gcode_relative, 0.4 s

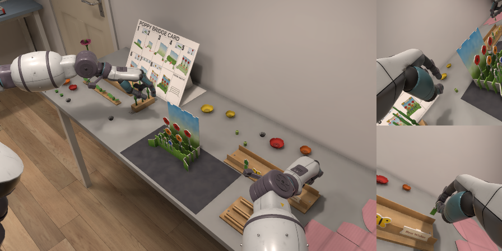R 968 -153 94, 47 5 -88, 88 8 47, 0, tips 28 77 141, 30 90 156, 9 55 93. L 720 492 151, 35 -14 -93, -86 33 -38, 0, tips 24 -60 149, 30 -96 155, 8 -54 93. Base. Camera 322 -577 922, 37 67 -64, 85 -52 -4

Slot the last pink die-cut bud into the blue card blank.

T1 G91 G1 X-60.1 Y71.2 Z1.5 A0.2 B-0.5 C0.5 S0.5
